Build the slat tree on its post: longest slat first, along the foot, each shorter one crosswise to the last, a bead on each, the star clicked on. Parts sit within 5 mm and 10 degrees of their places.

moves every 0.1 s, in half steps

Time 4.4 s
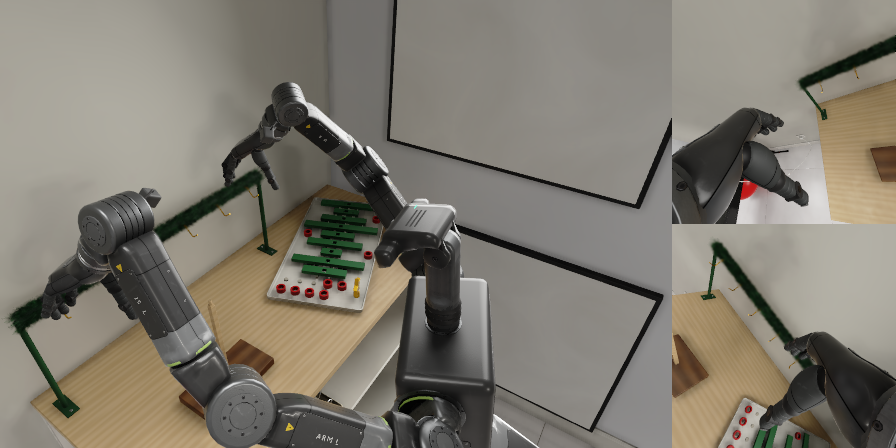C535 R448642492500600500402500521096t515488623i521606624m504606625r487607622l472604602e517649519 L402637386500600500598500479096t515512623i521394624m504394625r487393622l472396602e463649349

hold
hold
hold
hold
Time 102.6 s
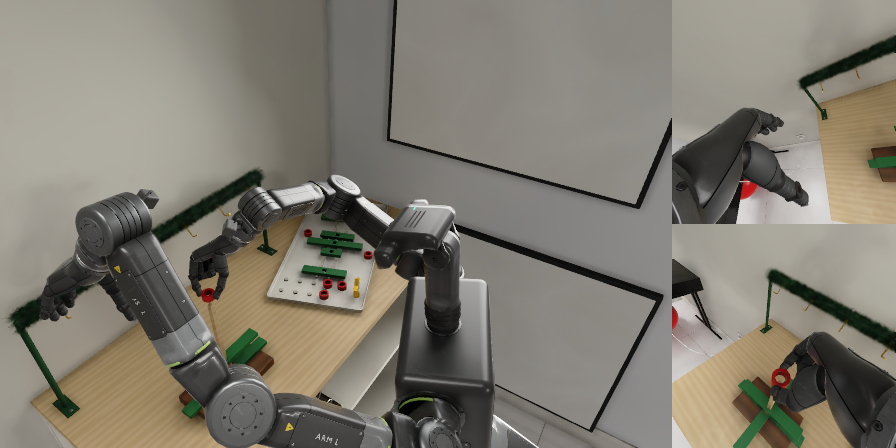C535 R427678438490591459403501524014t515527624i515566625m507545563r490543556l478542551e499665512 L401638386500600500598500479096t515512623i521394624m504394625r487393622l472396602e464649349

hold
hold
hold
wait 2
R504500500
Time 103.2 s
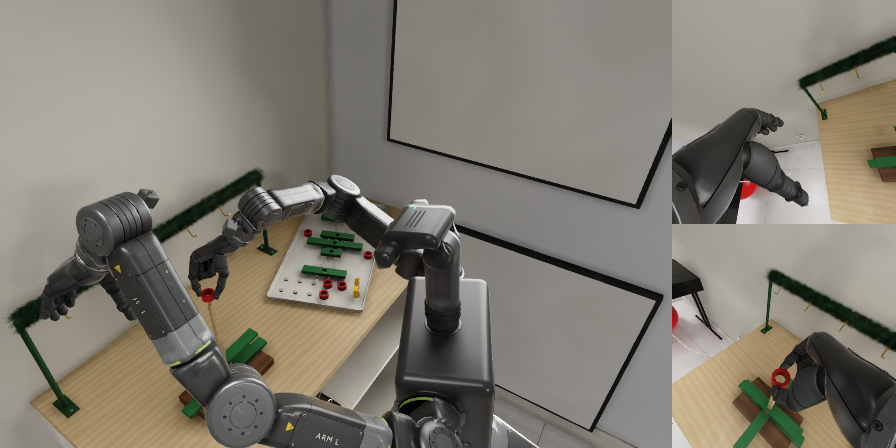C535 R427678438490590459403501524014t515527624i515566625m507545563r490543556l478542551e499665512 L401638386500600500598500479096t515512623i521394624m504394625r487393622l472396602e464649349

hold
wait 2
R502498500
R502500500498500500500
R502504502
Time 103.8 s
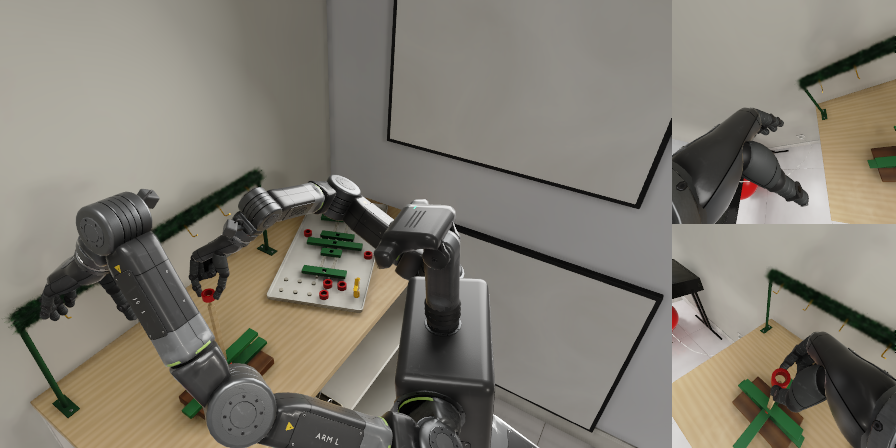C535 R427679438490590458403501524014t515527624i515566625m507545563r490543556l478542551e499665512 L401638386500600500598500479096t515512623i521394624m504394625r487393622l472396602e464649349

R502508500498500498500
R502508500
R502510500
R502510500
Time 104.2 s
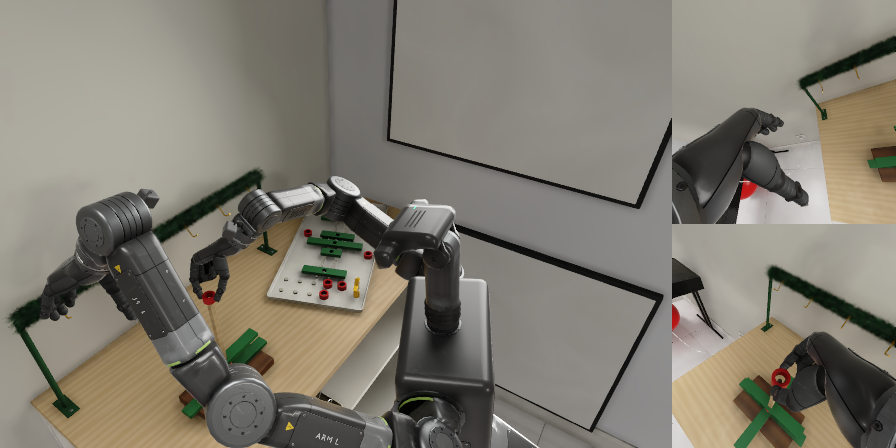C535 R427680438491590457403502524014t515527624i515566625m507545563r490543556l478542551e499667513 L401638386500600500598500479096t515512623i521394624m504394625r487393622l472396602e464649349

R502510500
R502510500
R502512500
R502512498
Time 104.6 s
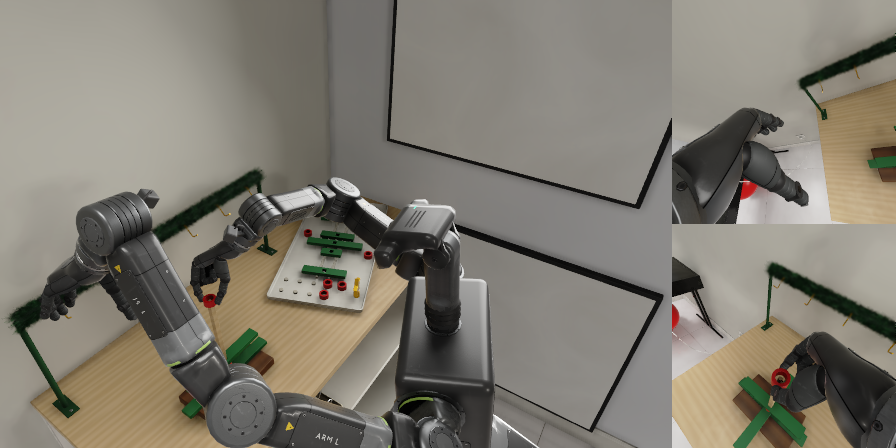C535 R427683439491590457403502524014t515527624i515566625m507545563r490543556l478542551e499668514 L401637386500600500598500479096t515512623i521394624m504394625r487393622l472396602e464649349

R502510498
R502510500
R502508500
hold
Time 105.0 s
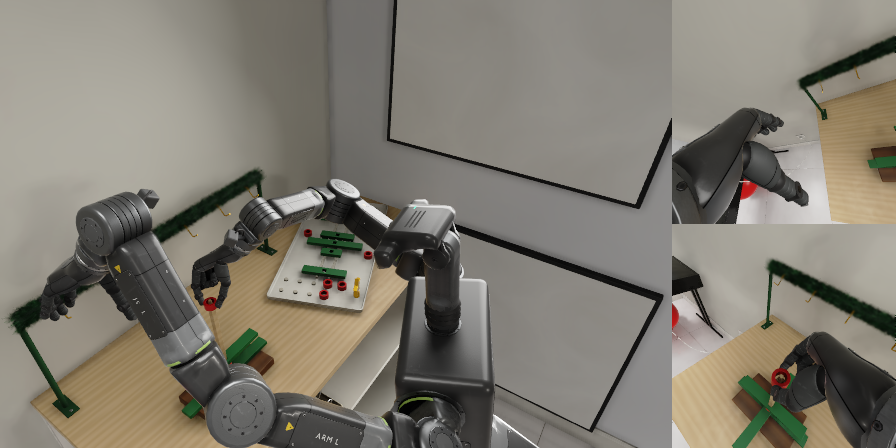C535 R427686439491590458403502524014t515527624i515566625m507545563r490543556l478542551e499669514 L401638386500600500598500479096t515512623i521394624m504394625r487393622l472396602e464649349

hold
hold
R502522498
R502550500e503520510
R502578500
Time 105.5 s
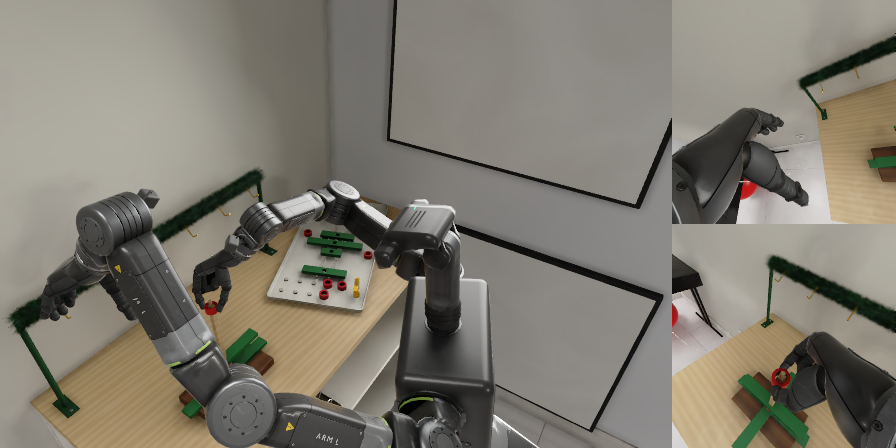C535 R427690438491590458403502524014t515527624i515566625m507545563r490543556l478542551e499671515 L401637386500600500598500479096t515512623i521394624m504394625r487393622l472396602e464649349

R502588500
R502598500
R502598500
R502596498e501544508
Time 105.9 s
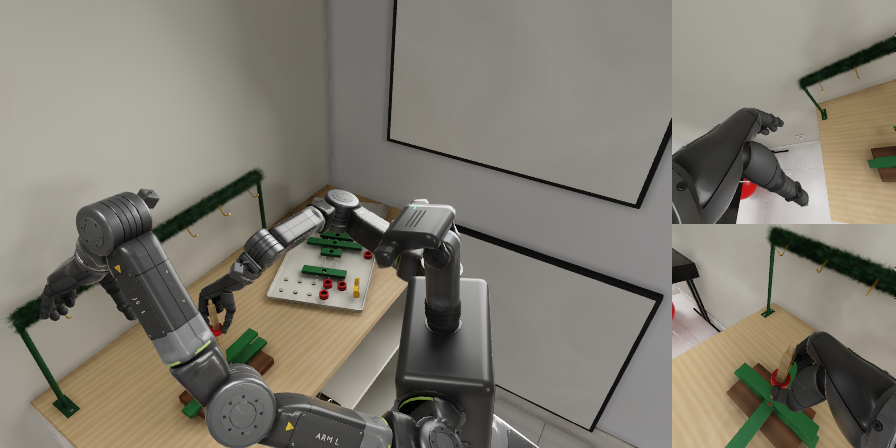C535 R427708438491590457403502524014t515527624i515566625m507545563r490543556l478542551e500680518 L401638386500600500598500479096t515512623i521394624m504394625r487393622l472396602e464649349

R502596498
R502586498
R502574500
R502552500
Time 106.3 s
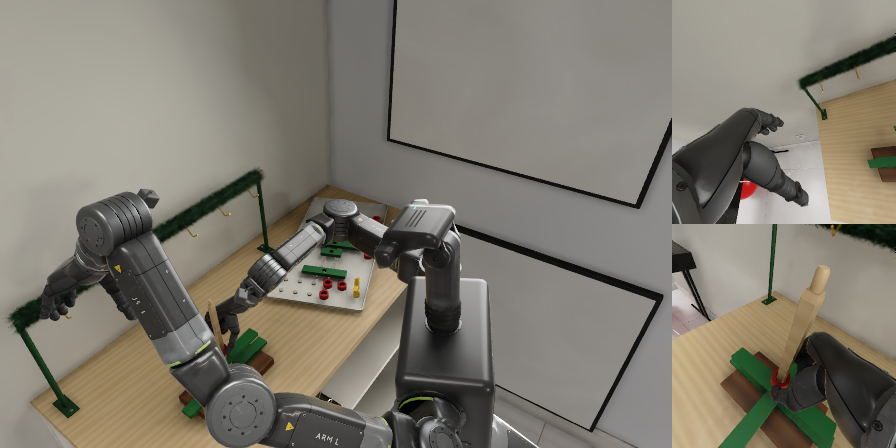C535 R427726438491590457403502524014t515527624i515566625m507545563r490543556l478542551e500689519 L401637386500600500598500479096t515512623i521394624m504394625r487393622l472396602e464649349

R502534500t500509498i501491498
R502514498t500503499i500497499
Rt500499500i500501500
Rt500499500i500501500
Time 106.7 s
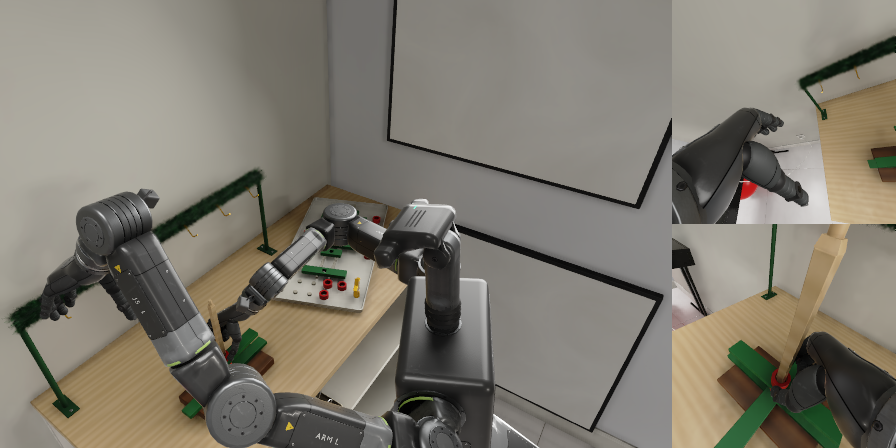C535 R427730438491590457403502524016t515525624i515567625m507545563r490543556l478542551e500691519 L401637386500600500598500479096t515512623i521394624m504394625r487393622l472396602e464649349

Rt500498500i500502500
Rt500498500i500502500
Rt500495500i500505500m500499502r500499501l500499501
Rt500497500m500499505r500499502
Rm500499506r500498506l500499504
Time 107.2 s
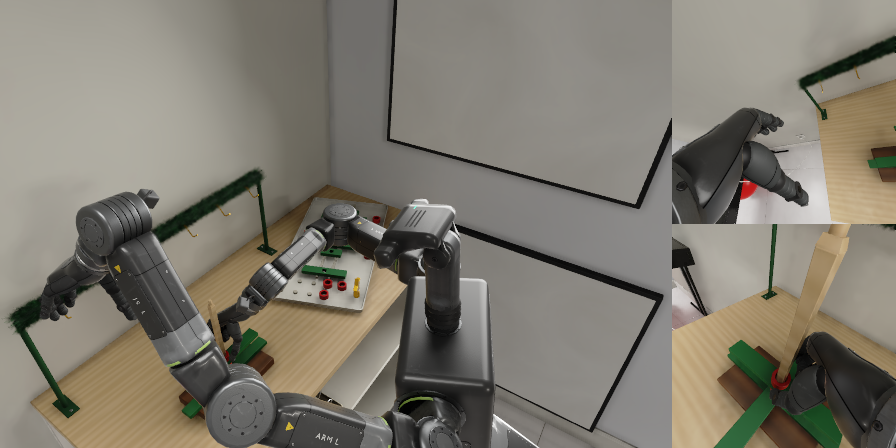C535 R427731438491590458403502524022t514521624i515572626m507544565r490542557l478541551e500691519 L401638386500600500598500479096t515512623i521394624m504394625r487393622l472396602e464649349

Rm500500506r500499504l501499504
Rm500500506r500497504l501499506
Rm500500505r500499505
Rm500499503l500499504
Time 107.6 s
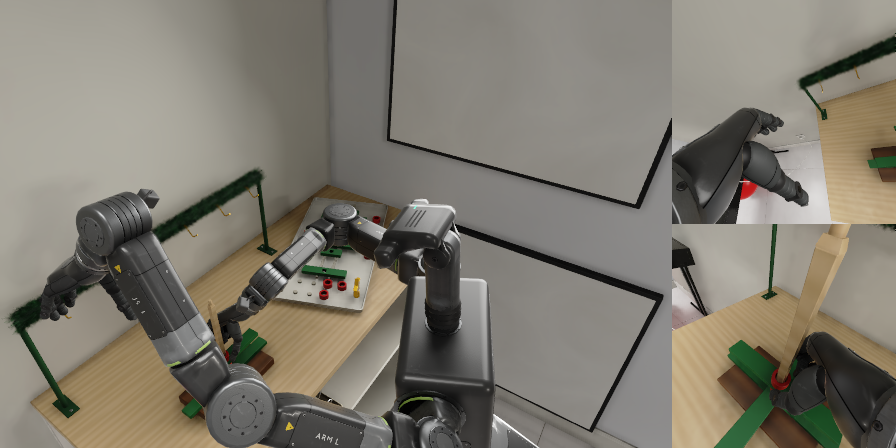C535 R427730438491590457403502524022t514521624i515573626m507544572r490540563l479540557e500691519 L401638386500600500598500479096t515512623i521394624m504394625r487393622l472396602e464649349

Rm500500502l500500502
Rl500500501
Rr500500501
R503490506
R506478519
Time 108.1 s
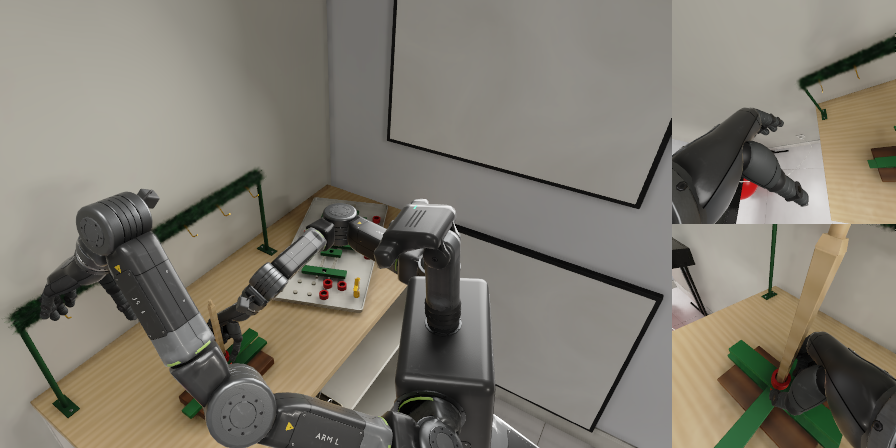C535 R427730439491590458403502524022t514521624i515573626m507544574r490540566l478539559e500691519 L401638386500600500598500479096t515512623i521394624m504394625r487393622l472396602e464649349

R515466538500504500500
R523460558500508500500e541476538
R535464580500514500500e558478548
R545472597500522500500e573486555
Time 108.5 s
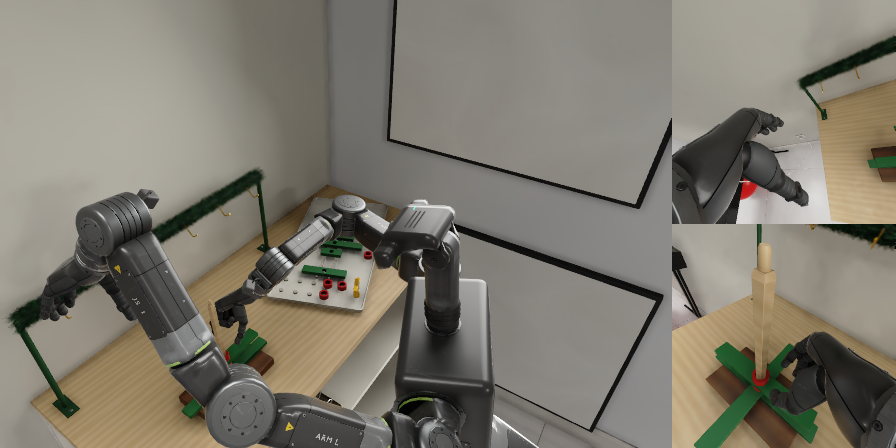C535 R431724449489590458404502529022t514521624i515573626m507544574r490540566l478539559e508688526 L401638386500600500598500479096t515512623i521394624m504394625r487393622l472396602e464649350

R552484605500530500500e581496554
R556496606500534500500e586500550
R557502604502536500500
R559506604502536500500
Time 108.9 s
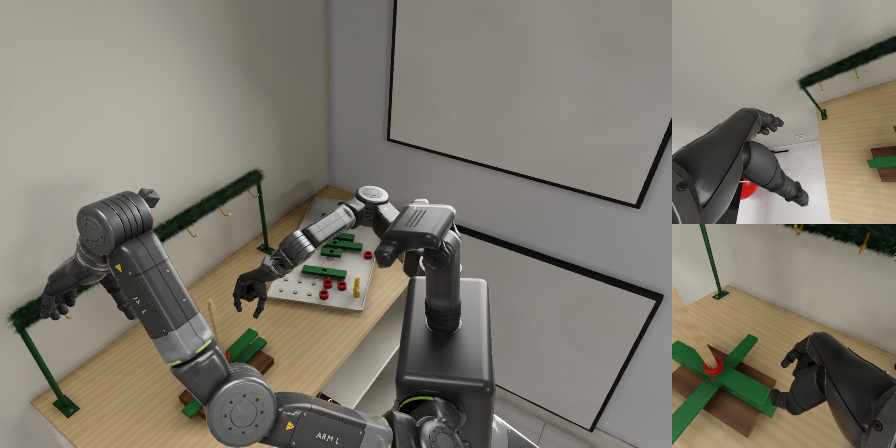C535 R441722469480590461413501549022t514521624i515573626m507544574r490540566l478539559e524687536 L401637386500600500598500479096t515512623i521394624m504394625r487393622l472396602e464648349

R558510606502538500500
R558510606500538500500
R559510602500538498500
R559510602500538498500
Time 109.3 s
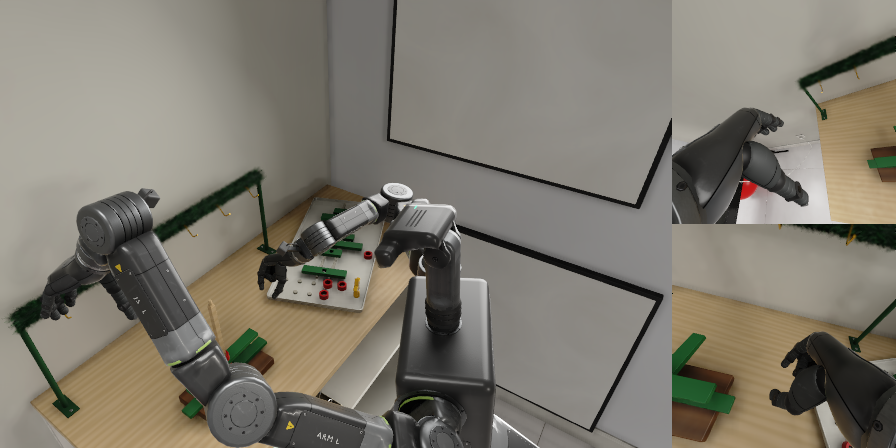C535 R452724490471590468428501569022t514521624i515573626m507544574r490540566l478539559e543689541 L401637386500600500598500479096t515512623i521394624m504394625r487393622l472396602e464649349

R559510602502538498500
R559512602502538500500
R557512602502538500500
R557510602500538500500
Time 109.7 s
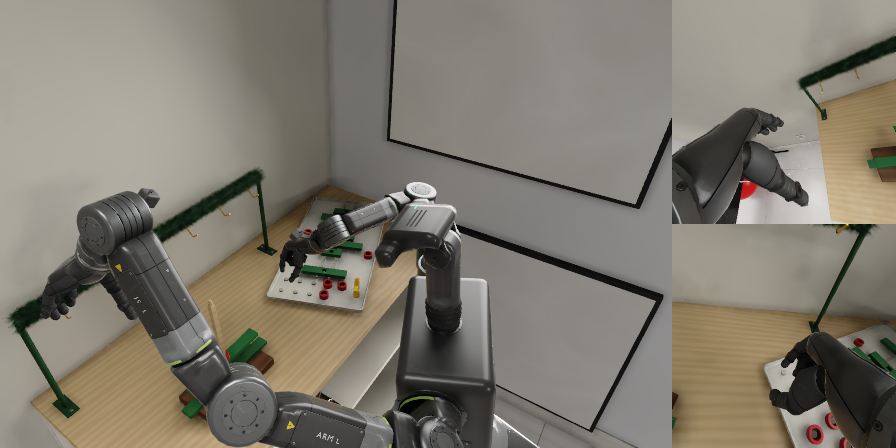C535 R462727511464590476447501585022t514521624i515573626m507544574r490540566l478539559e560690543 L401637387500600500598500479096t515512623i521394624m504394625r487393622l472396602e464649350

R557510604500538498500
R559510602502538498500
R557512602502538498500
R557512602502538500500e559500489
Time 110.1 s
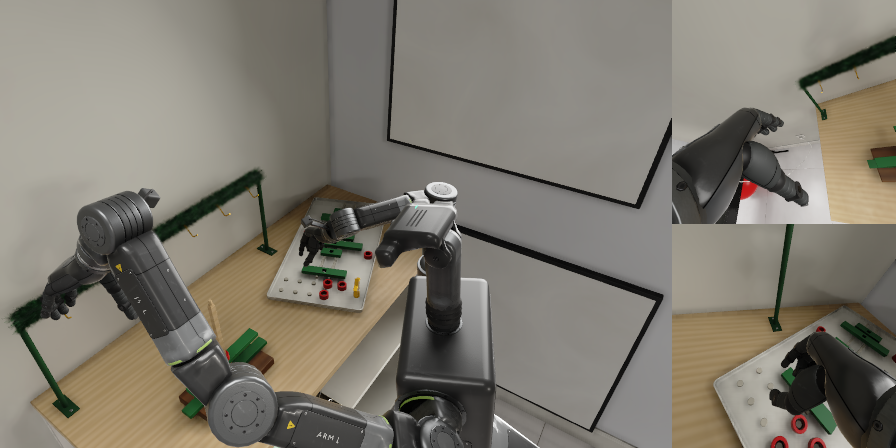C535 R472729529460590485468501595022t514521624i515573626m507544574r490540566l478539559e574689541 L401637387500600500598500479096t515512623i521394624m504394625r487393622l472396602e464649350

R557512602500538500500e553504489
R557514600500538500500
R557514600502540500500
R557520600502540498500
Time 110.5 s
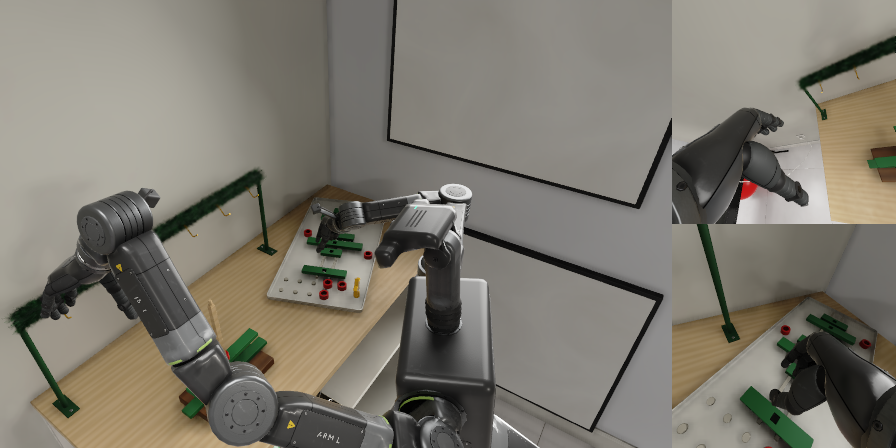C535 R484733552457590497496501600022t514521624i515573626m507544574r490540566l478539559e584689539 L401637387500600500598500479096t515512623i521394624m504394625r487393622l472396602e464649350

R553524595502536498500
R546532585502532498500
R538536568502526500500
R526534547500518500500
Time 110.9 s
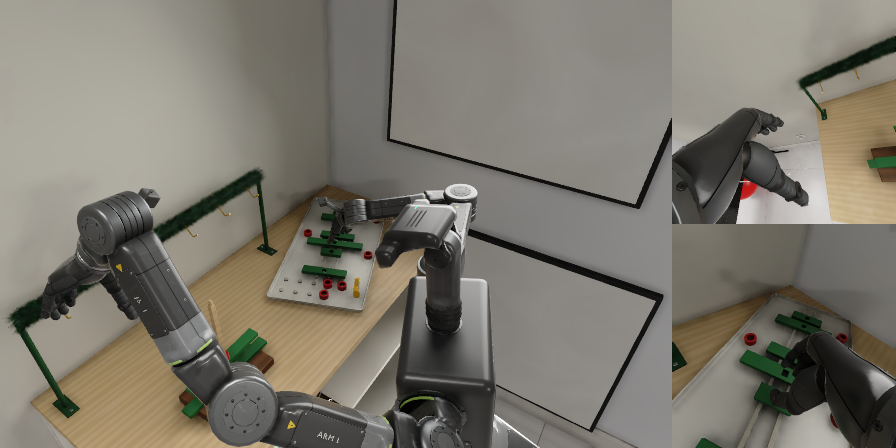C535 R492738568458591506516500599022t514521624i515573626m507544574r490540566l478539559e587689538 L401637387500600500598500479096t515512623i521394624m504394625r487393622l472396602e464649350

R516524526500510500500
hold
hold
hold
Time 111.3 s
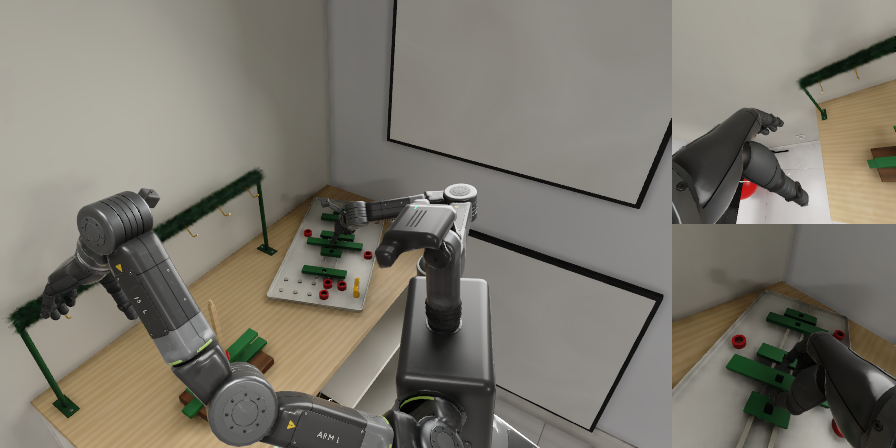C535 R495743573459591509522501598022t514521624i515573626m507544574r490540566l478539559e587688538 L401637386500600500598500479096t515512623i521394624m504394625r487393622l472396602e464649350

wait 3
R500496498
hold
hold
R501506506
R503518512
R503530512
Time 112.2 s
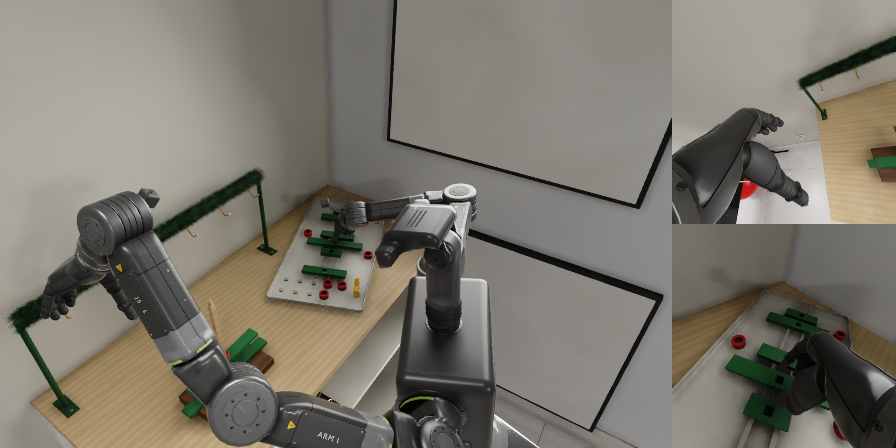C535 R495744574459591509522500598022t514521624i515573626m507544574r490540566l478539559e587688538 L401637386500600500598500479096t515512623i521394624m504394625r487393622l472396602e464649350

R502534504
R502530498
R500522498
R500510498
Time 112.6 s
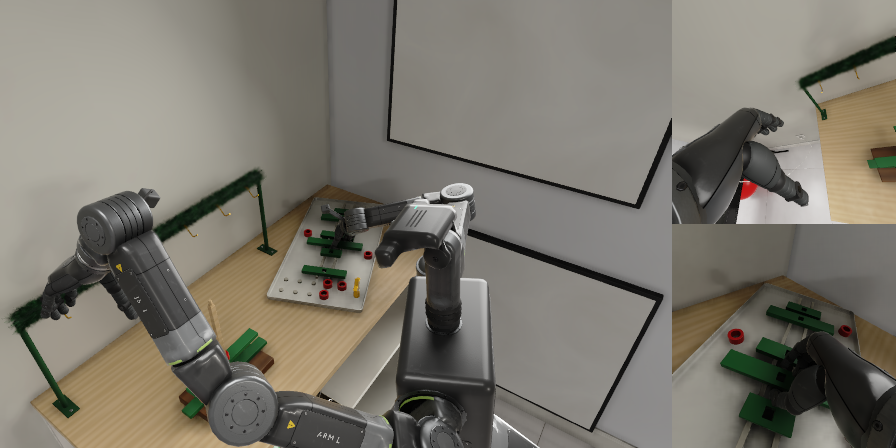C535 R495750575459591509522500598022t514521624i515573626m507544574r490540566l478539559e586688538 L401637387500600500598500479096t515512623i521394624m504394625r487393622l472396602e464649350

hold
hold
Rt500503500i500496500
Rt500505500i500494500
Ri500494500
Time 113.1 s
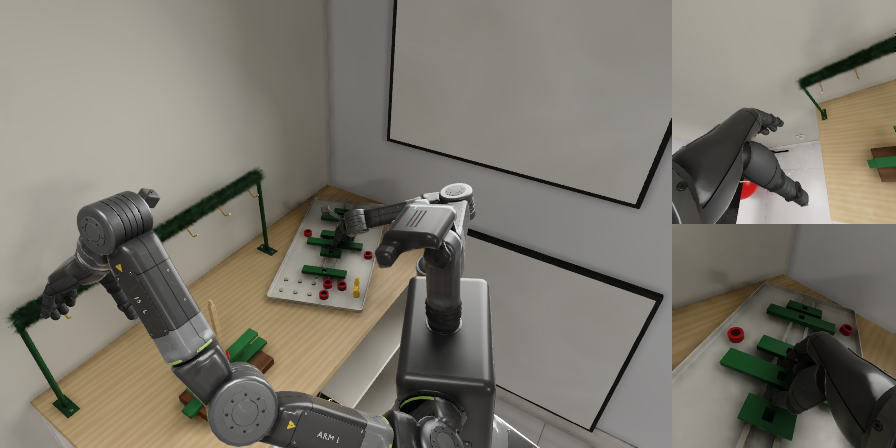C535 R495751575459591509522500598018t515523624i515570626m507544574r490540566l478539559e585688538 L401637387500600500598500479096t515512623i521394624m504394625r487393622l472396602e464649350

Rt500504500i500494500
Rt500501500i500498500
Rt501507499i501491498m500500499r500500499
Rt502515496i503484495m500500497r500500497l501500497
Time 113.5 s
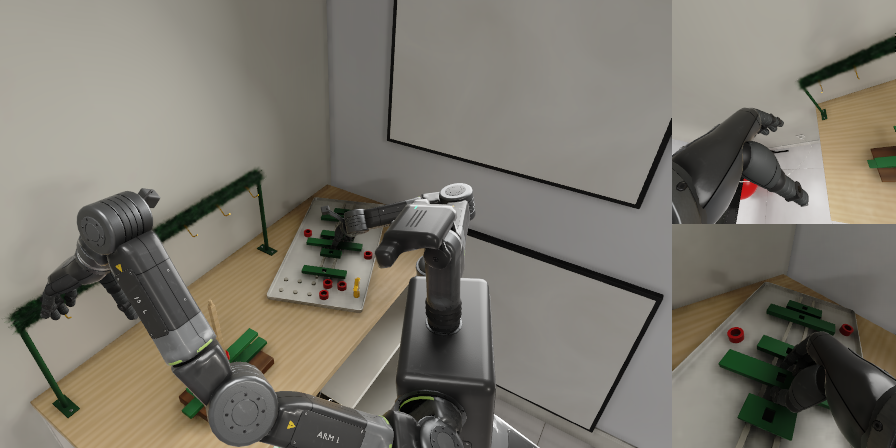C535 R495751575459591509522500598015t515525624i515566626m507544574r490540566l478539559e585688538 L401637386500600500598500479096t515512623i521394624m504394625r487393622l472396602e464649350

Rt502522493i503478492
Ri503480493m500500497r500500497
Rt502522493i503479493m500500497r500500497l501500498
Rm500500497l500500498
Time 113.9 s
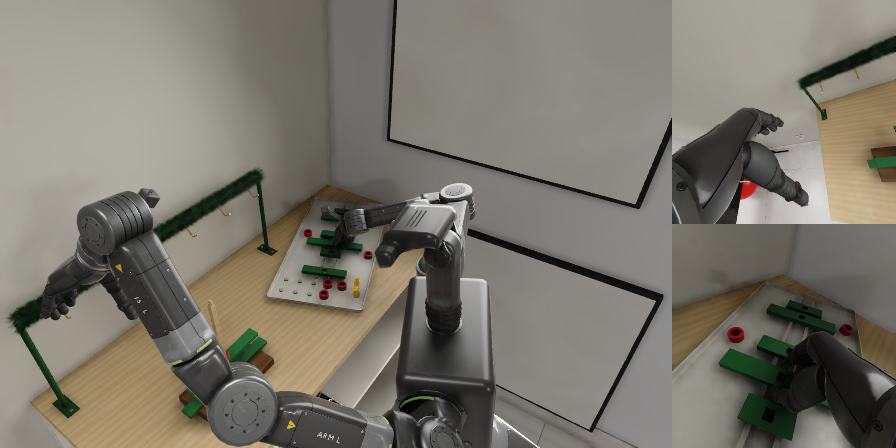C535 R495751575459591509522500598013t515527624i515566625m507544570r490540562l479539556e585688538 L401637387500600500598500479096t515512623i521394624m504394625r487393622l472396602e464649350

Rm500500497r500500497l500500498
Rm500500497r500500497l500500498
hold
R502488498m500500497r500501498l500501498
R502470498e510504497
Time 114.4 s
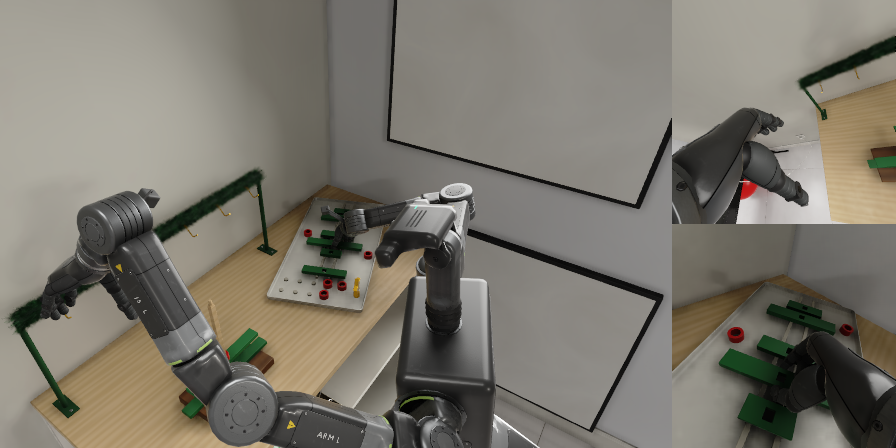C535 R495751575459591509522500598013t515527624i515566625m507544566r490540559l479540553e585688538 L401637387500600500598500479096t515512623i521394624m504394625r487393622l472396602e464649350

R497446488502494500500m500500497r500501498l500501498e514506495
R489428471500484500500
R478422452500472500500
R472430439500464500500m500501499r499502499l500501499
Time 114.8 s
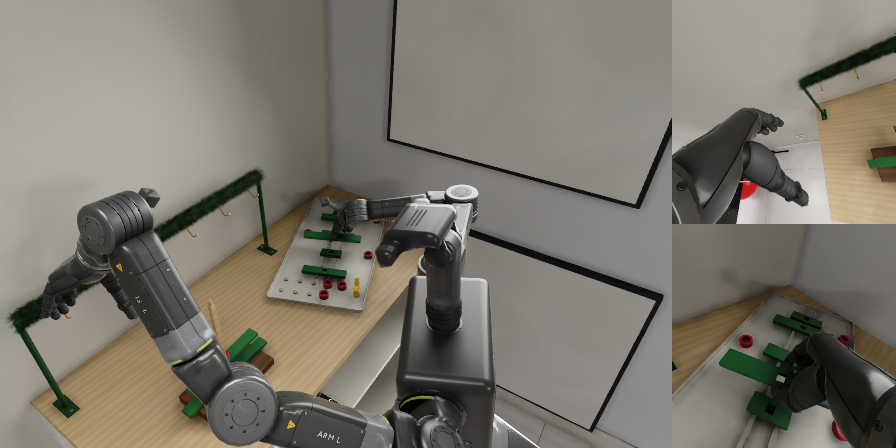C535 R493739570458591505513500599013t515527624i515566625m507544563r491541557l478541551e588689537 L401637387500600500598500479096t515512623i521394624m504394625r487393622l472396602e464649349

R466440433500458500500
R466448431500456500500
R467452429500456500500
R465454428500456500500
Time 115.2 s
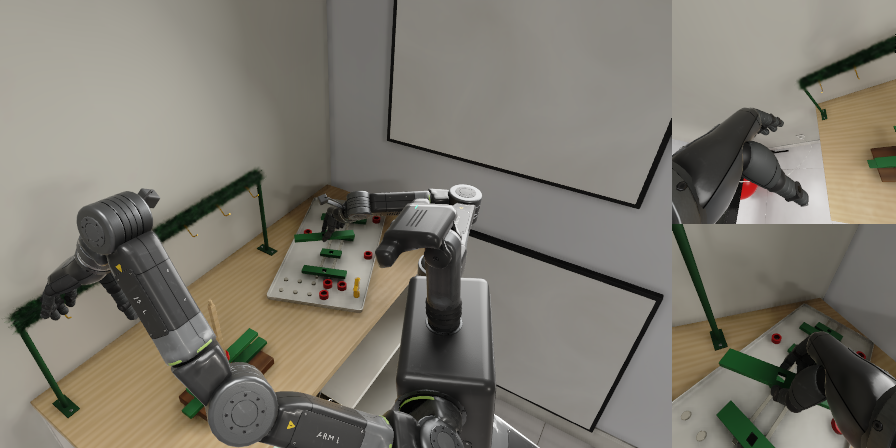C535 R486729557459591493485500599014t515527624i515566625m507545562r490542556l478542551e589689537 L401638386500600500598500479096t515512623i521394624m504394625r487393622l472396602e464649350

R465454428500456502500
R465456428500456502500
R465456426500456500500
R463458426500456500500
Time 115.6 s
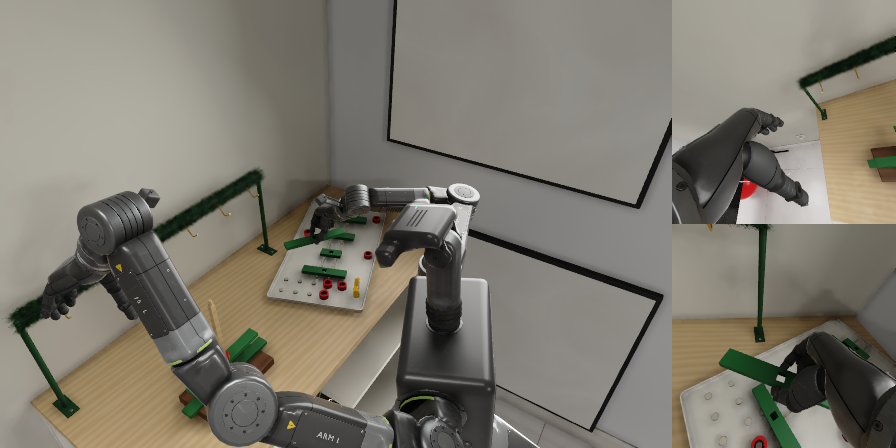C535 R479721543462591482457500590014t515527624i515566625m507545562r490542556l478542551e586689538 L401637386500600500598500479096t515512623i521394624m504394625r487393622l472396602e464649350

R463456428500456500500
R465458428500456500500
R465458428500456500500
R465458426500456500500
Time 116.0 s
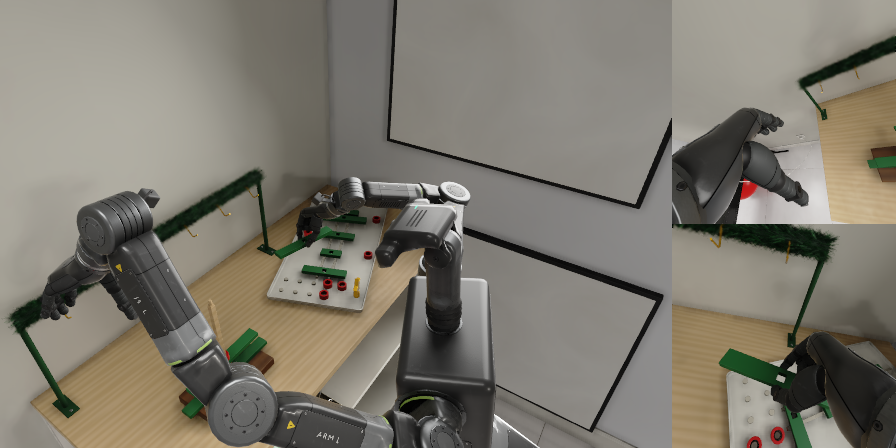C535 R472713529470591472432500574014t515527624i515566625m507545562r490542556l478542551e579688540 L401637387500600500598500479096t515512623i521394624m504394625r487393622l472396602e464649350

R463458426500456502500
R463458426500456500500
R463458426500456500500
R463458424500456500500
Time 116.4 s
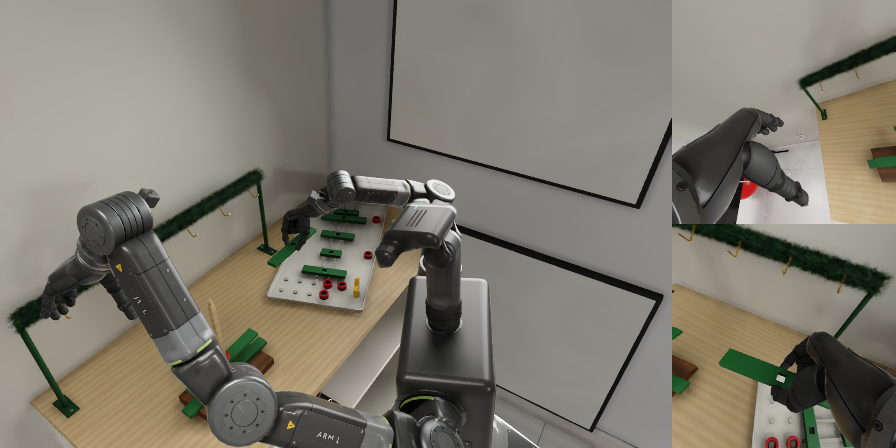C535 R466707517478591465416500554014t515527624i515566625m507545562r490542556l478542551e568688542 L401637387500600500598500479096t515512623i521394624m504394625r487393622l472396602e464649350

R463458422500456502500
R463456422498458500500e428482501 Le500500502
R463458424500458500500
R461456424500458500500
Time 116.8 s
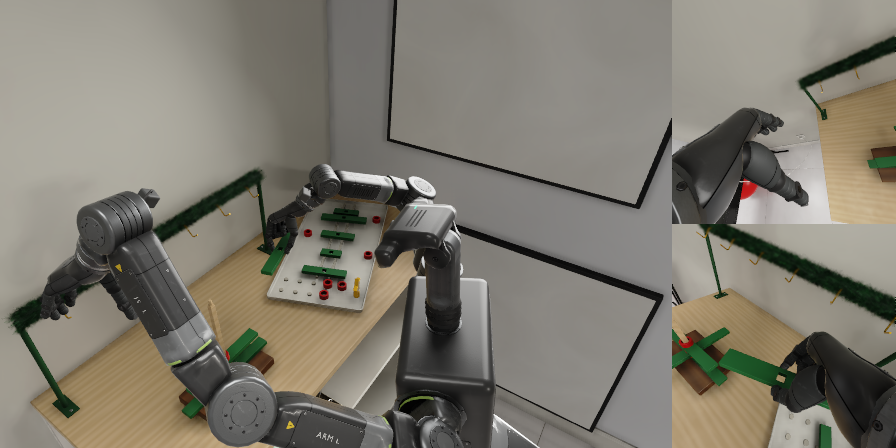C535 R458698500490591460403500524014t515527624i515566625m507545562r490542556l478542551e553685543 L401637387500600500598500479096t515512623i521394624m504394625r487393622l472396602e464649350

R461458422500456500500
R461458422500456502500
R461460420500456502500
R461458420500456500500
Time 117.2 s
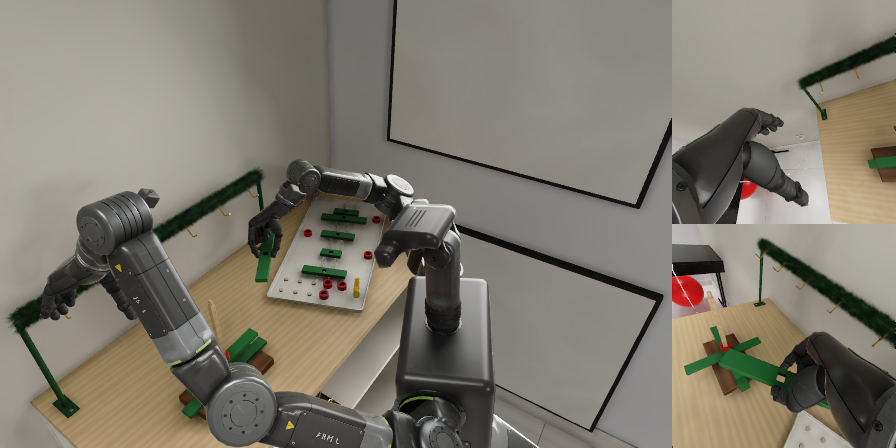C535 R451691488501591459400500498014t515527624i515566625m507545562r490542556l478542551e536682540 L401638387500600500598500479096t515512623i521394624m504394625r487393622l472396602e463649350

R463458420500456500500e407474463
R463458420500458500500e410476457
R461460420500458502500t501521494r500501500e408474449
R461460418500458502500e407476441
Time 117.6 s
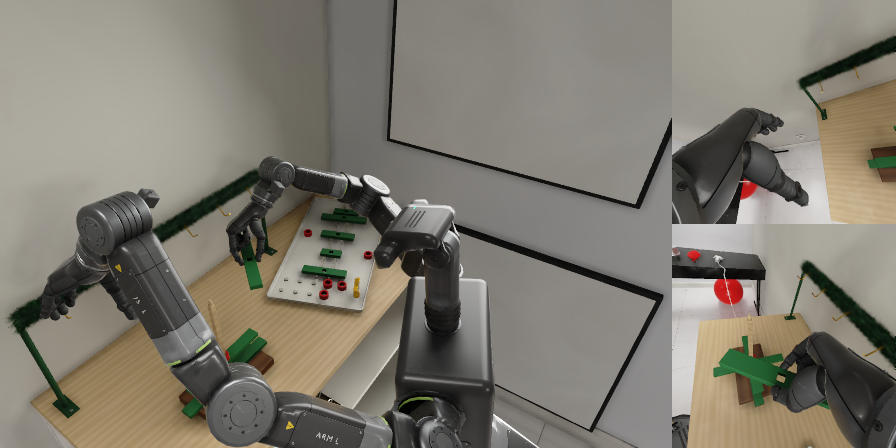C535 R443683471514591461406500466014t515527624i515566625m507545562r490543556l478542551e518677532 L401637386500600500598500479096t515512623i521394624m504394625r487393622l472396602e464649350

R461462418500456502500e410476433
R461464418500456500500e411476423
R461470418500456500500e414478416
R461478418500458500500e418480408
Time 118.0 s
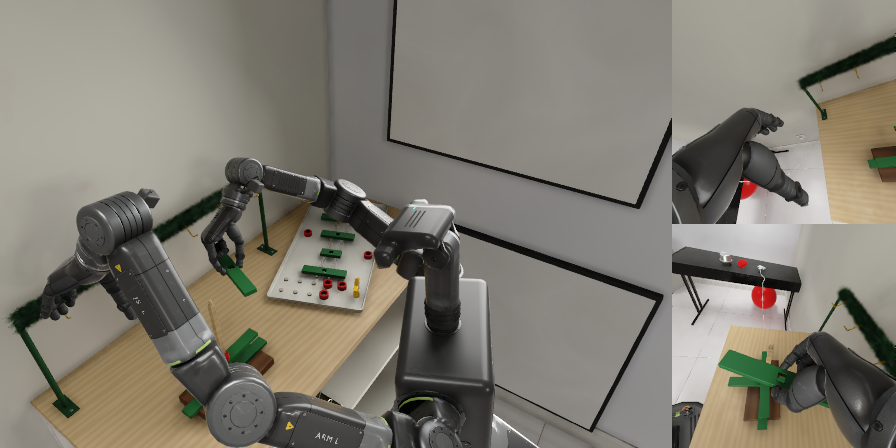C535 R436677457524591466418500443014t514527624i515566625m507545562r490543556l478542551e501672517 L401638386500600500598500479096t515512623i521394624m504394625r487393622l472396602e464649350

R463490420500460500500e427486405
R465504424500462500500e437488406
R472516437500468502500
R478524454500476502500
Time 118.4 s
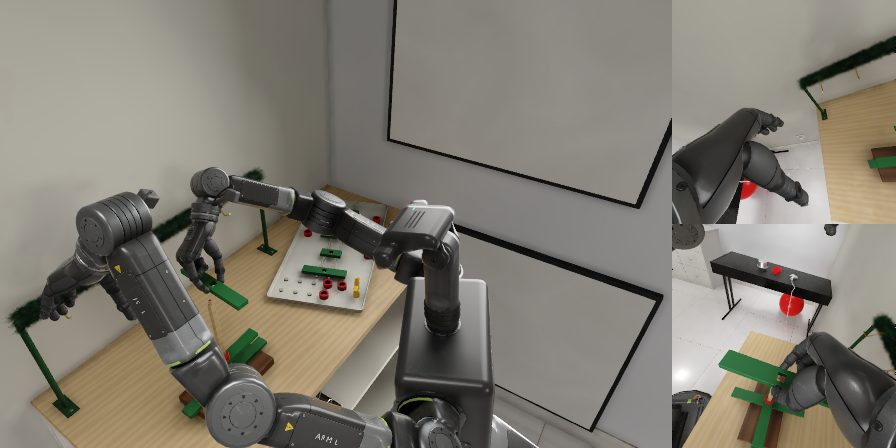C535 R428677441533591475438500421014t514527624i515566625m507545562r490543556l478542551e489670500 L401638386500600500598500479096t515512623i521394624m504394625r487393622l472396602e464649350

R486514473500486502500
R495508487500494500500
hold
R504498500
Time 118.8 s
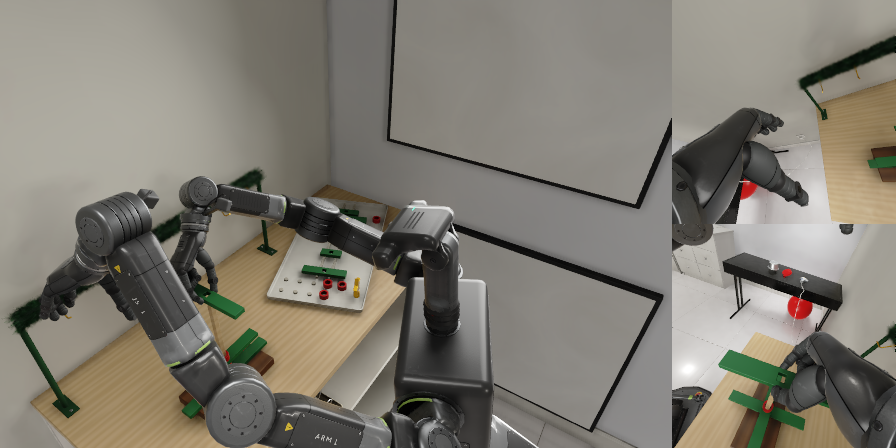C535 R426679438534591477444500417014t514527624i515566625m507545562r490543556l478542551e486671495 L401637386500600500598500479096t515512623i521394624m504394625r487393622l472396602e464649350

hold
hold
R506502501
R508506503498502500500
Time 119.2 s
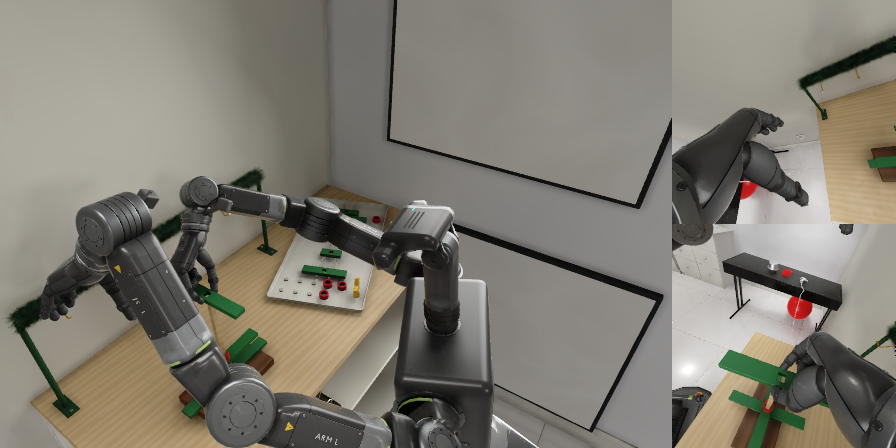C535 R426679438534591477443500418014t514527624i515566625m507545562r490543556l478542551e486671495 L401637386500600500598500479096t515512623i521394624m504394625r487393622l472396602e464649350

R508508503
R504508502
R502510500
R502512500
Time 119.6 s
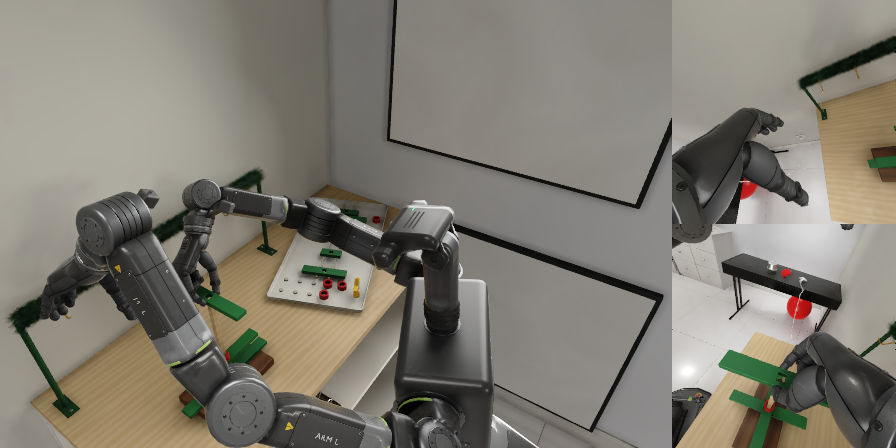C535 R427682438534591476443499418014t514527624i515566625m507545562r490543556l478542551e487673497 L401637386500600500598500479096t515512623i521394624m504394625r487393622l472396602e464649350

R504512500
R504510500
R502510500
R502510500
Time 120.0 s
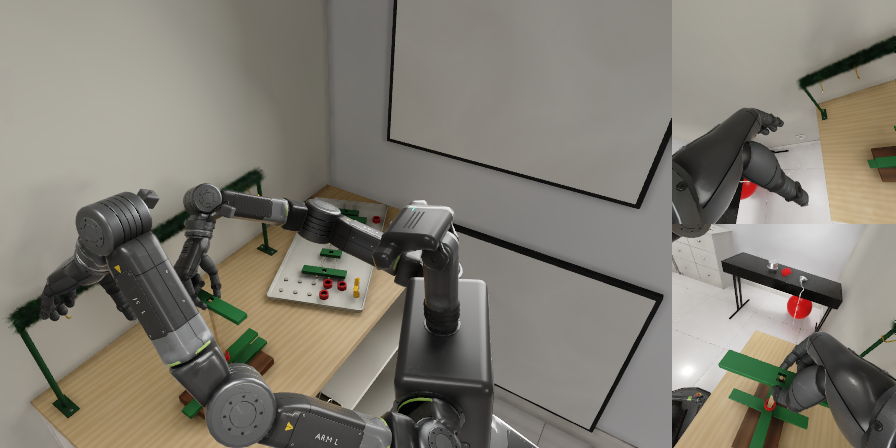C535 R427684438534591476443499418014t514527624i515566625m507545562r490543556l478542551e487674498 L401638386500600500598500479096t515512623i521394624m504394625r487393622l472396602e464649350

R502512500
R504510498
R504510500
hold
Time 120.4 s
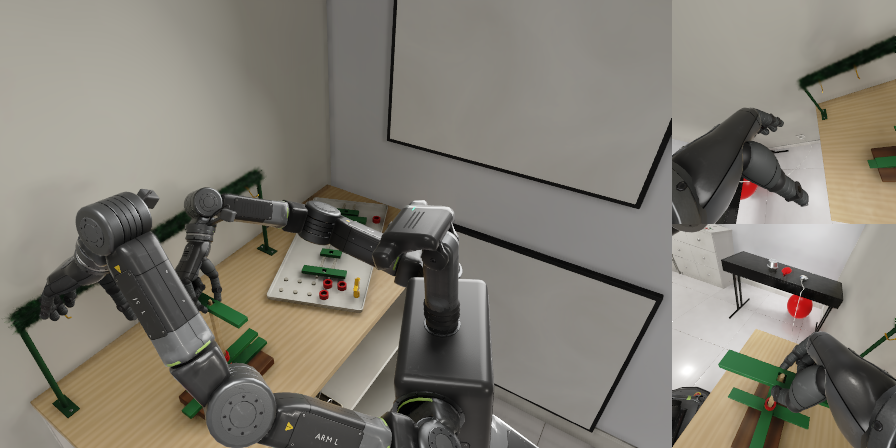C535 R427687438534591476443499418014t514527624i515566625m507545562r490543556l478542551e487676499 L401638386500600500598500479096t515512623i521394624m504394625r487393622l472396602e464649350

R502500500
hold
Rt503522493
hold
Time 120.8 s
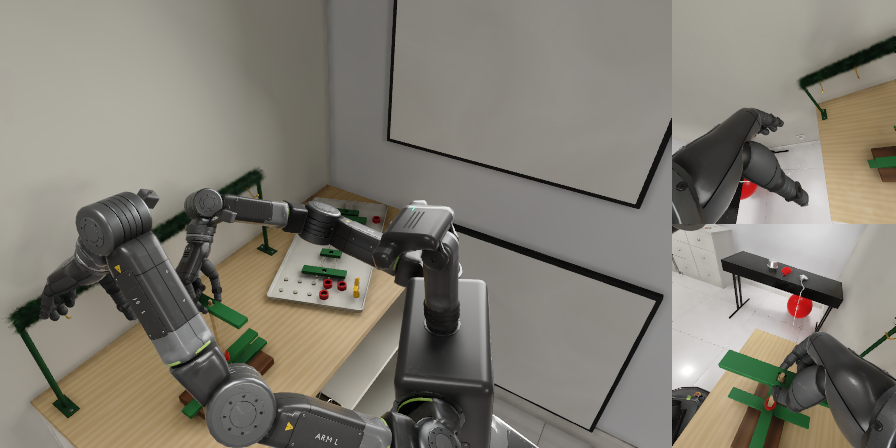C535 R427687438534591476443499418014t514527624i515566625m507545562r490543556l478542551e487676499 L401637386500600500598500479096t515512623i521394624m504394625r487393622l472396602e464649350

hold
R504498500
hold
R504498502
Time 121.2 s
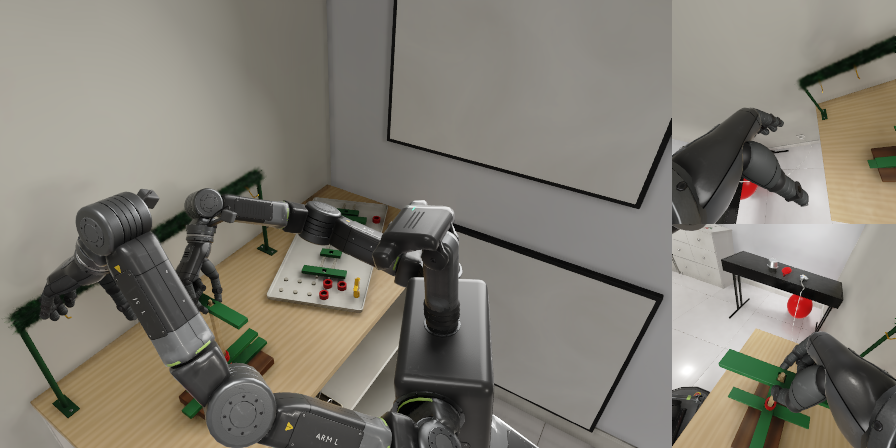C535 R427687438534591476443499418014t514527624i515566625m507545562r490543556l478542551e487676499 L401638386500600500598500479096t515512623i521394624m504394625r487393622l472396602e464649350

hold
hold
R504526500
R504558500e504532516
R502590500e508550523
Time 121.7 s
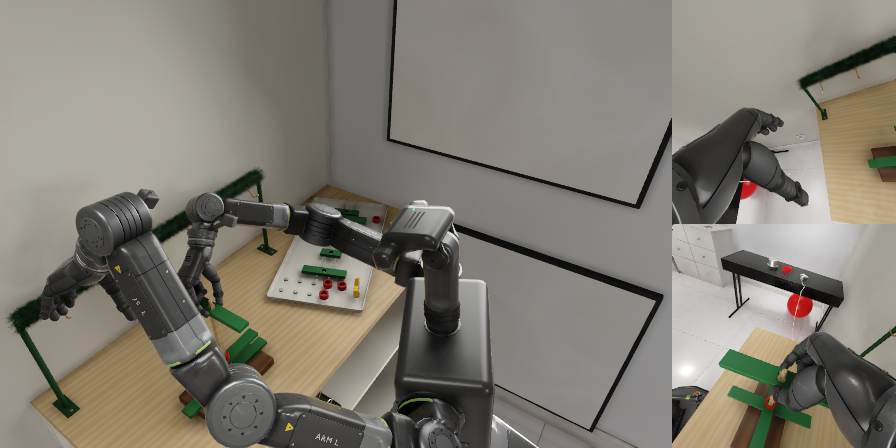C535 R427692438534591476443499418013t514527624i515566625m507545562r490543556l478542551e487679501 L401638386500600500598500479096t515512623i521394624m504394625r487393622l472396602e464649350

R502604500e506556521
R502614500e506564519
R502610500e509562515
R502600500e507556511
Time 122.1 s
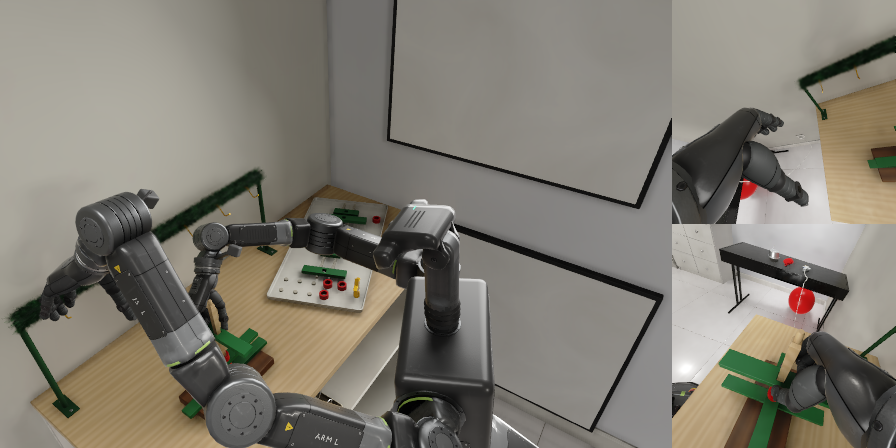C535 R427713438534591476443499418013t515527624i515566625m507545562r490543556l478542551e489691505 L401638386500600500598500479096t515512623i521394624m504394625r487393622l472396602e464649350

R502586500e507546507
R502560500
R502538500t502516496i503484495
R504518500t501505499i501494499
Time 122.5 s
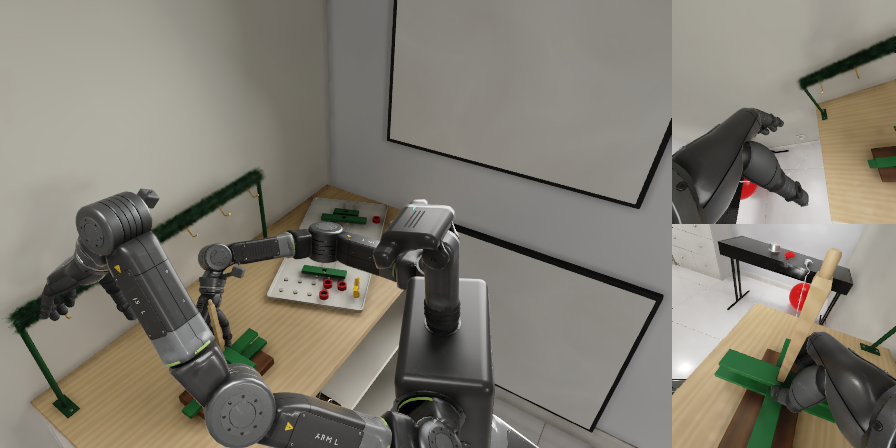C535 R427726438534591476443499418014t515527624i515566625m507545562r490543556l478542551e490698506 L401637386500600500598500479096t515512623i521394624m504394625r487393622l472396602e464649350

Rt500499500i500501500
Rt500499500i500501500
Rt500498500i500501500
Rt500498500i500502500
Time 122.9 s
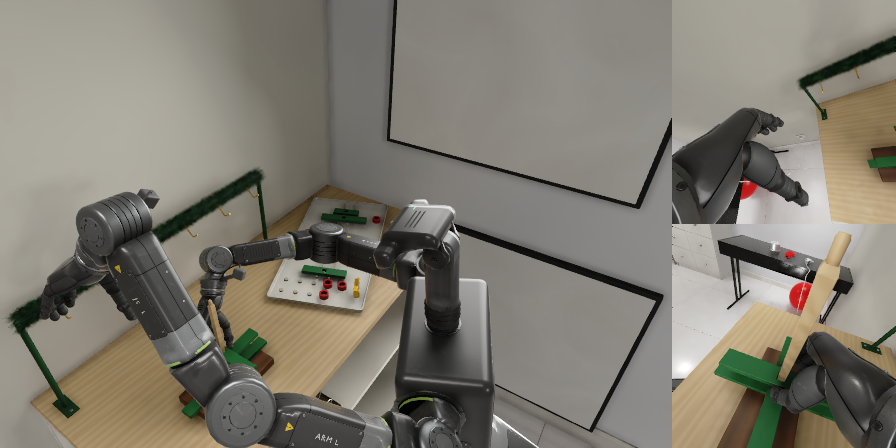C535 R427728438534591476443499418017t515525624i515569626m507545562r490543556l478542551e491698507 L401638386500600500598500479096t515512623i521394624m504394625r487393622l472396602e464649350

Rt500495500i500505500m500499502r500499501l500499501
Rt500496500m500499506r500500503
Rm499500507r500499504l500499504
Ri500500499m499500506r500499503l501499503
